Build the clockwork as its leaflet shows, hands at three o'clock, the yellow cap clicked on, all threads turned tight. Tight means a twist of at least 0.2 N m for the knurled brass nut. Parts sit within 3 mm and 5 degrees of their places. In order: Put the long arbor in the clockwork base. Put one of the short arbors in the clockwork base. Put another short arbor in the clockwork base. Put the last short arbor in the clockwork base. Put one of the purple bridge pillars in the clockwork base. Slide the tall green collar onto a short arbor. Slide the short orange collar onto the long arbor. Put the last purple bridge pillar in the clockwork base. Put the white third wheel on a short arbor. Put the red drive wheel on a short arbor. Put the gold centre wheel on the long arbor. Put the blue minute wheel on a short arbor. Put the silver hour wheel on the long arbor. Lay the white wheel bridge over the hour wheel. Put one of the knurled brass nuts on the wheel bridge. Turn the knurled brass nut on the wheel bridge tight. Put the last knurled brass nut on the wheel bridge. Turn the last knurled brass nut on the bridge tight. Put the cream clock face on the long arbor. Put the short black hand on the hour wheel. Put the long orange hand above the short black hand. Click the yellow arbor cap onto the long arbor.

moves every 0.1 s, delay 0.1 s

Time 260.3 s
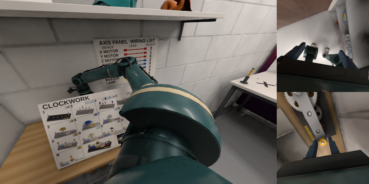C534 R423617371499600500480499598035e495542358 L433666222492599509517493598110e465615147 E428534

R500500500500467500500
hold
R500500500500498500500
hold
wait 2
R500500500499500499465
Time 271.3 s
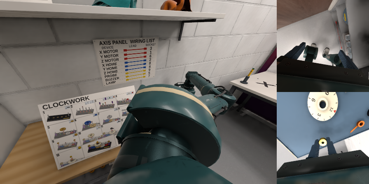C534 R591624397499600500485500599024e582562323 L433666222492599509517493598110e465615147 E428534

R448490495500494501500
R447493495500494501500
R446494495500494501500e497504505
R446494496499494500500e494504509
R447493496499494500500
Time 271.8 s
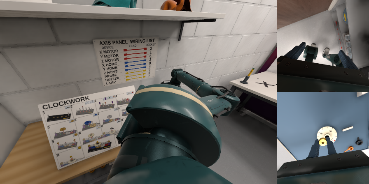C534 R567620395499600501476499597024e584562321 L433666222492599509517493598110e465615147 E428534

R446493496500494500500
R447494495500494501500
R447494495500494501500e488501517
R447493496500494501500e486501519
R447493496500494500500e483499522
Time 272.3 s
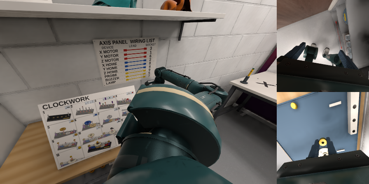C534 R540616393499600500466499594024e579562328 L433666222492599509517493598110e465615147 E428534

R447493495500494500500e481496524
R447493495500494500500e479493525
R448494495500494501500e477492525
R449494496499494501500e474492525
R453494496500494500500e474492523
